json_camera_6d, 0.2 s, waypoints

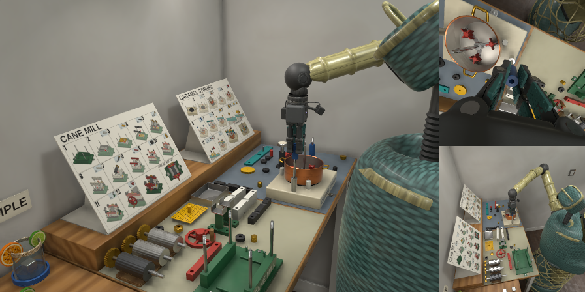R 253 2 1220, 3 94 33, -40 31 -86, 17. Base. Camera 632, -3 -94 -34
{"arm": {"position": [0.253, 0.002, 1.220], "rotation": [0.916, 0.107, -0.387, -0.401, 0.314, -0.861], "gripper": 0.017}, "base": [0.000, 0.000, 0.000]}

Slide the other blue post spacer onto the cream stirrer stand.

{"arm": {"position": [0.255, 0.055, 1.240], "rotation": [0.915, 0.103, -0.390, -0.402, 0.316, -0.860], "gripper": 0.012}, "base": [0.000, 0.000, -0.001]}
